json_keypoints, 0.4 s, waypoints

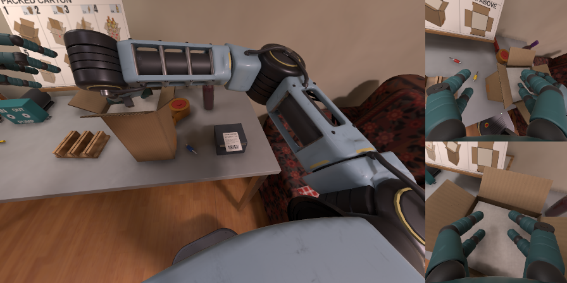R 562 46 269, 76 3 -64, 4 -100 0, 40, tips 18 -28 131, 19 28 131, -19 28 131, -19 -28 131. L 604 215 347, 43 -60 -67, -43 -79 43, 83, tips 19 49 132, 19 -50 131, -19 -50 131, -19 50 131. Base. Head -23 52. Camera 124 -28 508, 57 -24 -79, -39 -92 0
{"right": {"points": [470.2, 42.9, 346.5, 560.7, 76.2, 269.0, 563.1, 16.5, 269.1], "thumb": [18.4, -28.0, 131.1], "index": [18.6, 28.1, 131.3], "middle": [-18.6, 28.2, 131.1], "ring": [-18.6, -27.8, 131.2]}, "left": {"points": [551.8, 287.1, 427.4, 581.9, 174.1, 369.3, 625.9, 255.9, 324.5], "thumb": [18.7, 49.4, 131.6], "index": [18.6, -49.9, 131.1], "middle": [-18.6, -50.0, 131.5], "ring": [-18.6, 49.8, 131.1]}, "base": [0.0, 0.0, 0.000], "head": [-0.404, 0.902]}

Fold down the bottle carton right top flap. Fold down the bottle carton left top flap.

{"right": {"points": [454.4, 3.1, 407.3, 544.7, 36.4, 329.7, 547.1, -23.6, 329.9], "thumb": [18.4, -27.7, 131.1], "middle": [-18.6, 28.3, 131.0], "ring": [-18.6, -27.9, 131.2]}, "left": {"points": [542.0, 305.2, 391.2, 578.8, 203.0, 318.5, 637.5, 286.9, 303.9], "thumb": [18.7, 49.6, 131.6], "index": [18.6, -50.3, 131.1], "middle": [-18.6, -51.0, 131.3], "ring": [-18.6, 50.1, 131.1]}, "base": [-0.1, -0.1, 0.000]}
